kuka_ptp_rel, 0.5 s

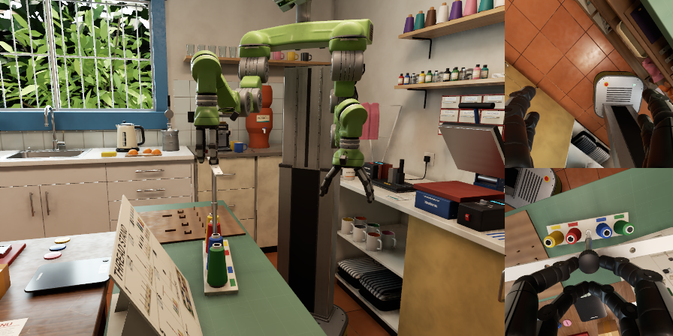R joints -15 39 35 41 116 152 101, 634 -49 332, 0 0 -100, 87 50 0, 20, tips 17 -17 145, 18 19 146, -18 4 145, -18 -5 145. L joints 18 -39 64 90 64 -152 136, 358 288 207, 0 0 -100, 0 -100 0, 126, tips 18 74 147, 18 -74 147, -18 -74 147, -18 74 147. Torso joints 847. Base. Camera 1414 523 484, -86 -47 -18, -48 88 1

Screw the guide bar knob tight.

R: PTP_REL {A1 -0.04, A2 -3.56, A3 6.26, A4 -3.04, A5 0.50, A6 -0.82, A7 25.05}
R: GRIP(5.1)
R: SET_index({index_x -1.0, index_y -0.1, index_z -0.2})
